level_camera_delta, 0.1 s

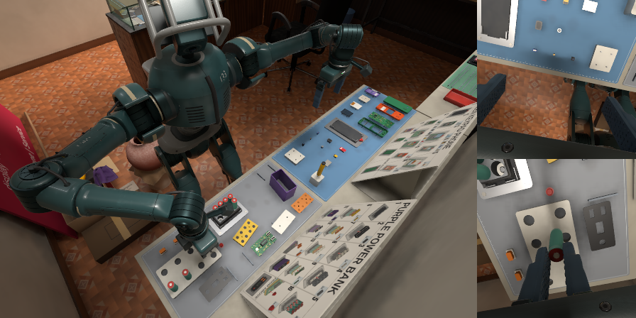R -99 655 214, 1 100 1, 66 0 -75, 16. L 308 544 690, 0 100 0, -75 0 -66, 110. Base. Camera 778, 0 79 61, 100 0 0

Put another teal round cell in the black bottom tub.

R520476537500500500492 L500500500 B500500500
